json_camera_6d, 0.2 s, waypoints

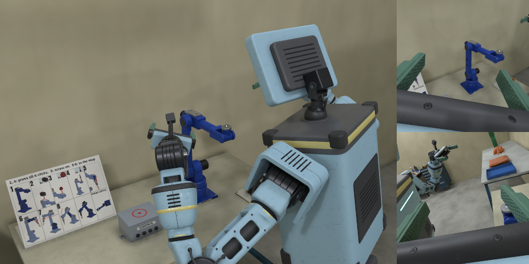R 285 -188 1714, -69 36 -63, -71 -13 69, 110. L -80 -3 1272, -3 -33 94, 97 21 11, 110. Base. Camera 1133, -1 -92 -39
{"right": {"position": [0.285, -0.188, 1.714], "rotation": [-0.165, -0.926, -0.340, -0.708, -0.128, 0.694], "gripper": 0.110}, "left": {"position": [-0.080, -0.003, 1.272], "rotation": [0.235, -0.920, -0.314, 0.972, 0.212, 0.105], "gripper": 0.110}, "base": [0.000, 0.000, 0.000]}

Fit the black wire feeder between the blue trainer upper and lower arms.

{"right": {"position": [0.284, -0.188, 1.714], "rotation": [-0.166, -0.926, -0.340, -0.704, -0.131, 0.698], "gripper": 0.110}, "left": {"position": [-0.081, -0.003, 1.272], "rotation": [0.234, -0.921, -0.311, 0.972, 0.211, 0.107], "gripper": 0.110}, "base": [0.050, 0.083, -0.007]}
